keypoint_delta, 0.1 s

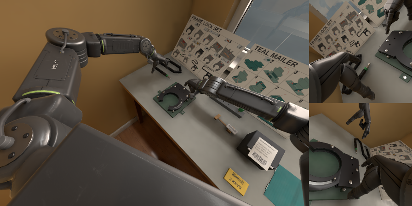R 194 509 402, -2 99 11, -26 -12 96, 54, tips 12 -5 104, 12 85 105, 5 37 62, -9 33 56, -18 32 50. L 32 476 548, 0 100 0, -90 0 -44, 81, tips 13 11 103, 20 -89 104, 6 -90 105, -9 -33 55, -18 -33 50. Base. Camera 1368, 0 84 54, 100 0 0

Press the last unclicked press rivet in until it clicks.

R459494511507496504525505479t500512500i500488500m500500500r500500500l500500500 L499500500501500500501500500t499500500i500500500m500500499r500500500l500500500 B500500500
